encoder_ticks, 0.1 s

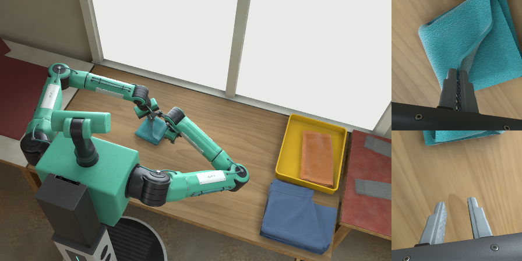R joints 54 43 -57 125 -116 103 167, 486 -170 99, 14 6 -99, 98 -14 13, 29. L joints 89 21 -102 100 79 -67 -54, 575 -11 74, 16 -16 -97, -68 70 -23, 3. Torso joints 605. Base. Camera -609 -608 1780, 56 17 -81, 33 -94 3
2657,2533,1395,3467,733,3220,3951,29,3062,2288,891,3185,2948,1282,1428,3,605,0,0,2048

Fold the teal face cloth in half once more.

2662,2533,1398,3468,739,3225,3953,29,3071,2322,888,3237,2918,1307,1450,0,601,0,0,2048
